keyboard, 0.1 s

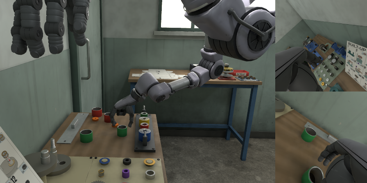R -62 427 968, -4 100 0, -98 -4 18, 56, tips 15 11 124, 24 82 125, 5 82 125, -11 40 66, -27 38 59. L -97 19 296, 0 100 0, 22 0 98, 96, tips 15 12 123, 26 -105 124, 5 -106 125, -16 -106 122, -40 -102 103. Base. Camera 484, 1 27 96, 100 -2 0

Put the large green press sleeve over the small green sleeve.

R> f6 x4 ring 0 -1 1
